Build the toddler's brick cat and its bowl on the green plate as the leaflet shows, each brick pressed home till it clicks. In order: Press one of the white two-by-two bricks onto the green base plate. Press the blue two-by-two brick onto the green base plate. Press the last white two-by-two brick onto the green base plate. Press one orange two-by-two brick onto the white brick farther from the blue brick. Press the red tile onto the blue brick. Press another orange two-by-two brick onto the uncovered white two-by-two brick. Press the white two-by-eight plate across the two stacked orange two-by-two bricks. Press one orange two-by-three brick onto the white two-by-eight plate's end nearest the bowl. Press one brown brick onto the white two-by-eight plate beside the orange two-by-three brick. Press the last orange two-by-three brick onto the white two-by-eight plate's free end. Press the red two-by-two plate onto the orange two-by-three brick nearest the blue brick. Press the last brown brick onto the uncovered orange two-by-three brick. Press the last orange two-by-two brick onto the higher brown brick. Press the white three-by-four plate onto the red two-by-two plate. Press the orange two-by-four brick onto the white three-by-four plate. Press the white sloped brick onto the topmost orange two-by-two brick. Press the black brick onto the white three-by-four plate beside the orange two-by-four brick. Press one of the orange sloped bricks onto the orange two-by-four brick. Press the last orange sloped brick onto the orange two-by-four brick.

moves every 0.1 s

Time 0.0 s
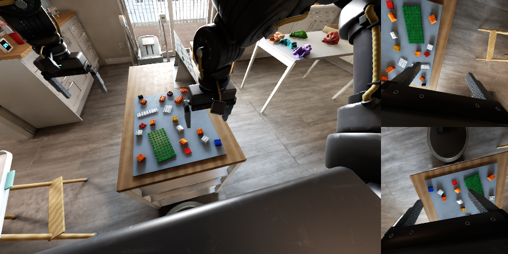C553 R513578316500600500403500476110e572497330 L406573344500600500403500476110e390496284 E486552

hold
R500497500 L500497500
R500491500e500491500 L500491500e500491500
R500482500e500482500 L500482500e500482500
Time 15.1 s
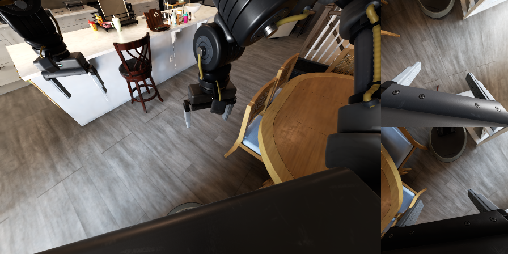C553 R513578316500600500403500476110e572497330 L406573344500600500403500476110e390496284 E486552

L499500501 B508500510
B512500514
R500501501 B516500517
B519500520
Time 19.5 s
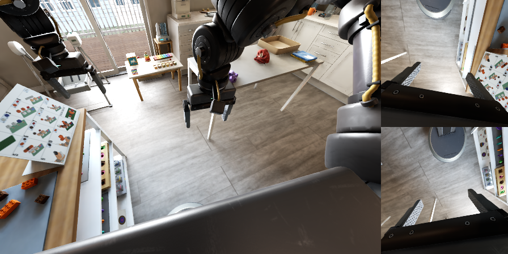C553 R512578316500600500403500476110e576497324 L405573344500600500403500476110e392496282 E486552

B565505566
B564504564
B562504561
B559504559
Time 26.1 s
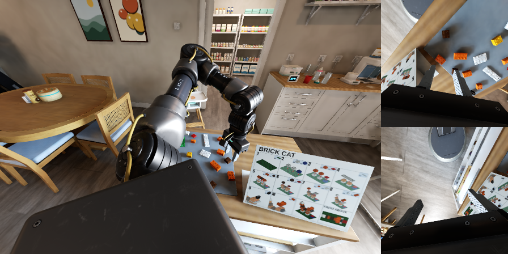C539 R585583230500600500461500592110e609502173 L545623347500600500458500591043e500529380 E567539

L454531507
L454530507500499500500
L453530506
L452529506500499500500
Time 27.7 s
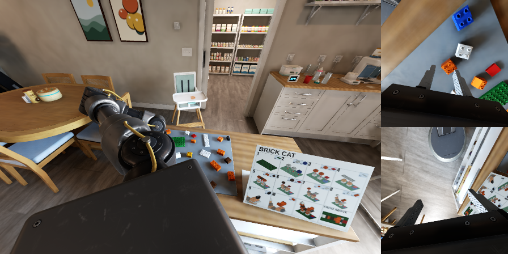C539 R585583230500600500461500592110e609502173 L461661358500600500451500587043e410557355 E567539

L459498505500499500500e468495462
L472500504e481496475
L484504502
L493504501
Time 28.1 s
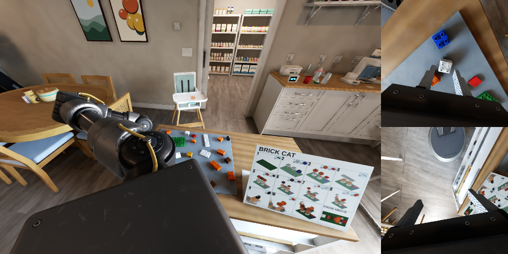C539 R585583230500600500461500592110e609502174 L448661360500600500450500587043e401555344 E567539

hold
hold
hold
L501505500
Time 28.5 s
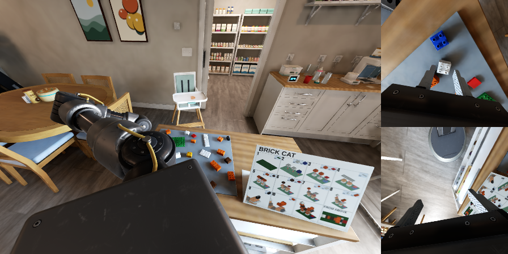C539 R585583230500600500461500592110e609502173 L447661360500600500450500587043e400555344 E567539

L502510500
L502511500
L501510500
L500509500
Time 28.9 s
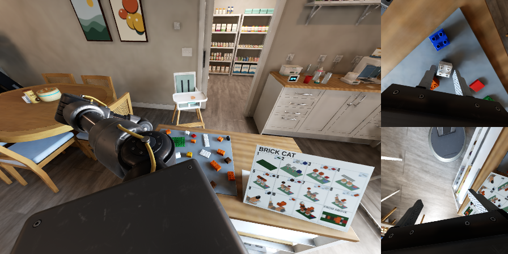C539 R585583230500600500461500592110e609502173 L448666360500600500450500587043e402558345 E567539

L500507500
L500504500
hold
hold
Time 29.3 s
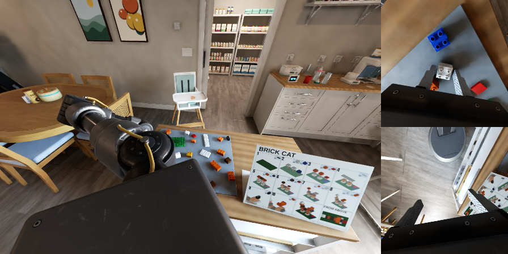C539 R585583230500600500461500592110e609502173 L448668360500600500450500587043e402559346 E567539

L500500499500500500460
L500500499500500500460
L500500499500500500460
L500500500500500500463
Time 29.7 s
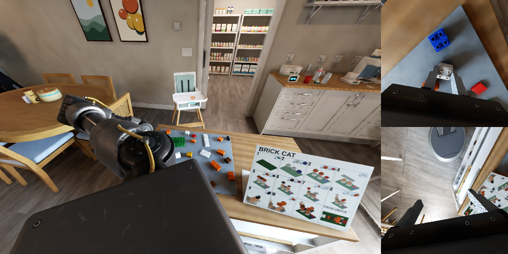C539 R585583230500600500461500592110e609502173 L448668360500600500450500587031e402559346 E567539

hold
hold
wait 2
L500492502
L501484505
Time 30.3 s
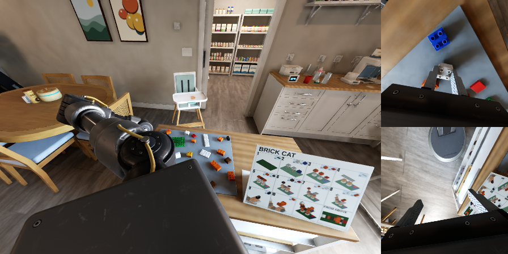C539 R585583230500600500461500592110e609502173 L448666360500600500450500587030e402559346 E567539

L502480517500503500500e501491502
L504480531500507500500
L505485544500511500500
L506490551500513500500
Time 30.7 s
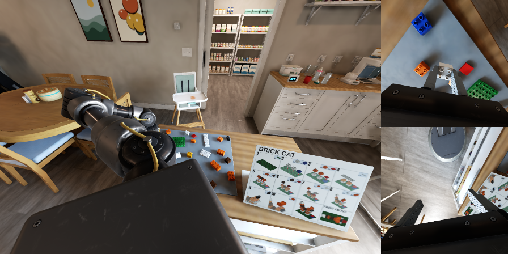C539 R585583230500600500461500592110e609502174 L449658375500600499461501592030e405554349 E567539

L506493555501514500500
L506495555501514500500e522501524
L506497554501515501500e525502526
L507499553501514501500e530503527
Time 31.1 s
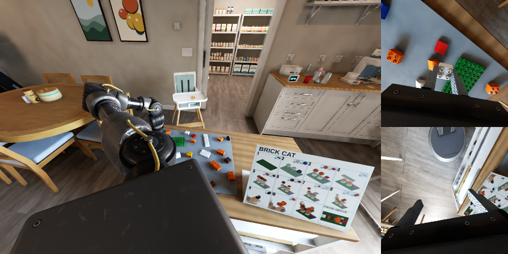C539 R585583230500600500461500592110e609502173 L452657398500600500481500598030e414554360 E567539

L506501550500513500500e531502526
L505505545500511500500e531505523
L503510532501507500500
L502514520
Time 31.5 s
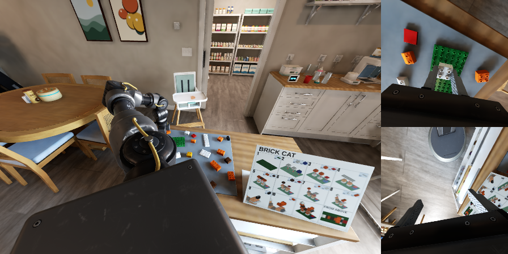C539 R585583230500600500461500592110e609502173 L454660414500600499494501600030e427556369 E567539

L500512508501501500500
L500508501
L500505499
L500503499
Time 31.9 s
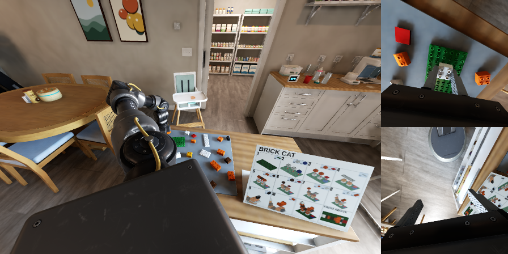C539 R585583230500600500461500592110e609502173 L454663415500600500495500600030e430557372 E567539

hold
hold
hold
L499502500
L498504501
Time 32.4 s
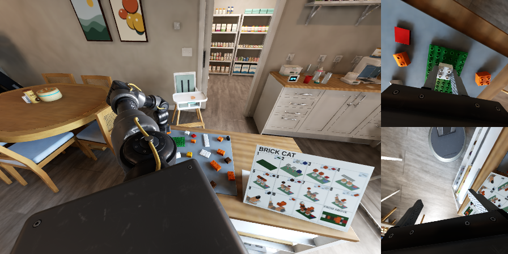C539 R585583230500600500461500592110e609502173 L454664415500600500495500600030e430557372 E567539

L498504501
L499504500500499501500
L500504499
L500504499500500500500
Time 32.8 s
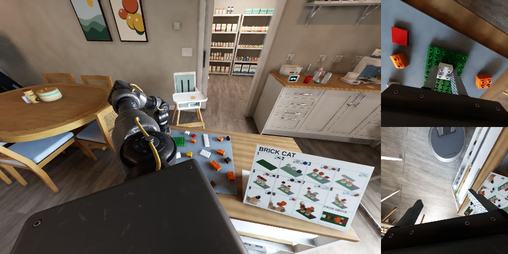C539 R585583230500600500461500592110e609502173 L453665415500600500494500600030e431557372 E567539

L500505500
L500507500
L500509500
L500510500
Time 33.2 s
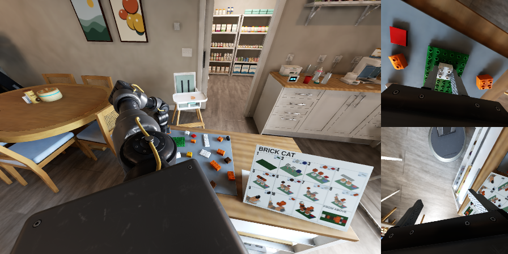C539 R585583230500600500461500592110e609502174 L453666416500600500494500600030e432557374 E567539

hold
hold
hold
L500505500
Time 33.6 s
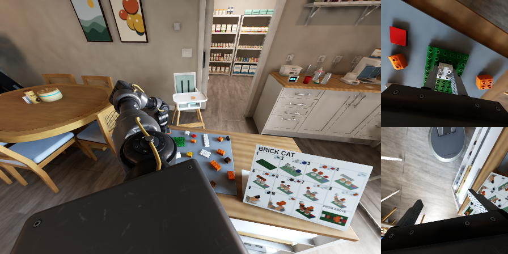C539 R585583230500600500461500592110e609502174 L453666417500600501494499600030e432557374 E567539

L500500500499500500513
L500499500
hold
hold
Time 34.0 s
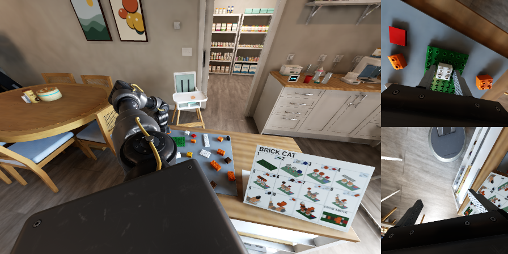C539 R585582230500600500461500592110e609502173 L453666415500600500494500600043e432557372 E567539

hold
hold
hold
hold
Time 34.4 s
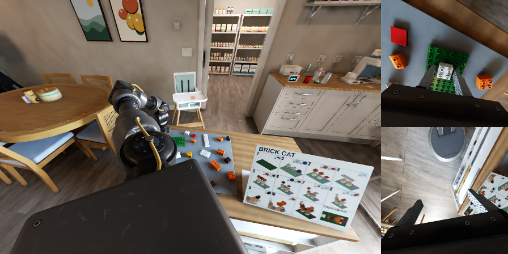C539 R585583230500600500461500592110e609502173 L453666416500600500494500600043e432557373 E567539

hold
L500492499
L500482497
L498473491
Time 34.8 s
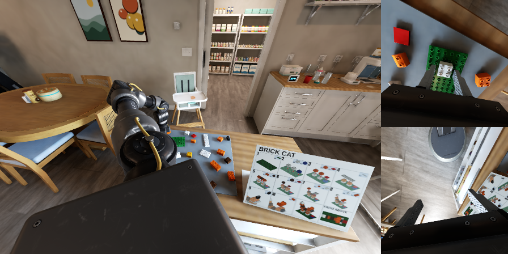C539 R585583230500600500461500592110e609502173 L453663415500600500494500600043e430556371 E567539

L495468483500502500500
L491473469500504500500e466492476
L489483456500506500500e464494471
L488492448500508500500e466495469
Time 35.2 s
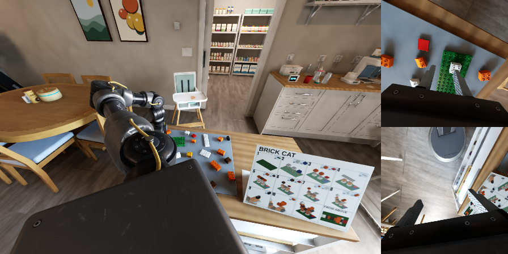C539 R585583230500600500461500592110e609502173 L450652403500600500499500600043e417553362 E567539

L487499447500509500500
L487504447499509500500
L487506447499509500500
L487508447499509499500e476499469
